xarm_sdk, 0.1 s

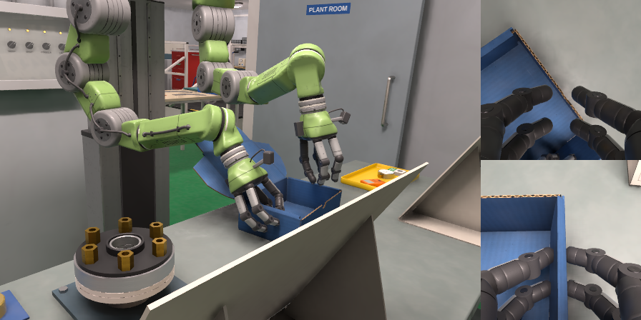R 574 -101 920, 64 7 -77, 11 -99 0, 6, tips 18 -12 142, 18 10 142, -18 10 142, -18 -16 143. L 615 30 1007, 25 5 -97, 84 -51 20, 17, tips 18 17 146, 18 -16 146, -18 -16 146, -18 18 146. Base. Camera 999 -721 1269, -62 74 -27, 76 65 5
right.set_servo_cartesian([574.5, -101.2, 920.4, 179.8, -39.8, 6.4])
right.set_gripper_position(40)
right.move_thumb(18.3, -11.7, 142.5)
right.move_index(18.4, 10.3, 142.1)
right.move_middle(-18.4, 10.2, 142.3)
right.move_ring(-18.4, -15.9, 143.3)
left.set_servo_cartesian([615.4, 30.5, 1007.0, 168.5, -9.6, 60.8])
left.set_gripper_position(118)
left.move_thumb(18.1, 17.5, 146.2)
left.move_index(18.4, -16.0, 146.2)
left.move_middle(-18.4, -15.7, 146.4)
left.move_ring(-18.4, 17.6, 146.0)
base.move(0.0, 0.0, 0.0)

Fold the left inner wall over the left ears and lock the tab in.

right.set_servo_cartesian([574.3, -101.2, 920.1, 179.8, -39.8, 6.4])
right.set_gripper_position(0)
right.move_thumb(18.3, 0.9, 135.9)
right.move_index(18.4, -11.0, 130.4)
right.move_middle(-18.4, -12.2, 130.1)
right.move_ring(-18.4, 11.7, 128.9)
left.set_servo_cartesian([628.6, -9.4, 1013.5, 171.6, 2.1, 80.4])
left.set_gripper_position(75)
left.move_thumb(18.1, 13.5, 146.7)
left.move_index(18.4, -12.3, 146.6)
left.move_middle(-18.4, -12.0, 146.8)
left.move_ring(-18.4, 14.8, 146.6)
